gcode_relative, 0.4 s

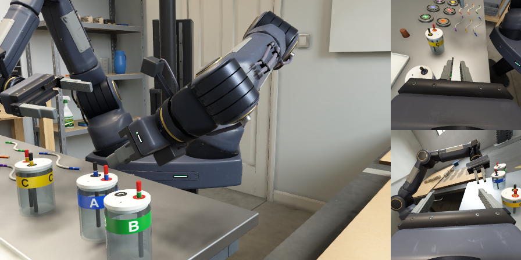R 419 -132 992, 22 97 -9, 91 -24 -34, 110. L 560 11 911, -39 -75 -53, -89 46 0, 20. Camera 1102 178 1067, -98 -8 -19, -8 100 0

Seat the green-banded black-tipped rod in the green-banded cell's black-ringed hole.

T1 G91 G1 X-0.1 Y0.2 Z0.0
T2 G91 G1 X14.1 Y5.1 Z-36.3 A-1.1 B0.5 C-1.0 S19.8
